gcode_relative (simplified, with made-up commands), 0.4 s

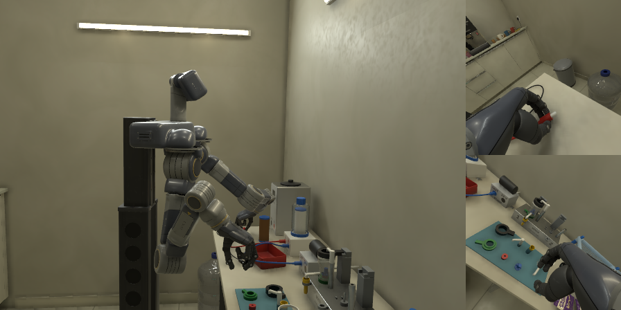R 273 -370 193, 0 0 -100, 99 16 0, 23, tips 15 28 124, 24 66 126, 7 66 125, -10 40 66, -21 40 59. L 298 550 21, -1 23 -97, 98 -19 -5, 10, tips 16 -36 123, 23 -61 124, 7 -61 124, -10 -41 58, -21 -41 52. Base. Camera 275 -1431 622, -2 99 -10, 100 3 2

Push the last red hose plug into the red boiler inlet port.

T1 G91 G1 X0.0 Y0.0 Z0.0 A0.0 B0.0 C0.0 S22.8
T2 G91 G1 X-0.4 Y-0.5 Z19.1 A0.0 B0.0 C0.0 S0.0
T2 M100 (thumb) -1.0 7.1 3.4
T2 M100 (index) 0.8 -3.6 2.1
T2 M100 (middle) -0.3 -3.6 1.3
T2 M100 (ring) -0.9 -0.9 -0.8
T2 M100 (little) -0.2 -0.7 -1.3
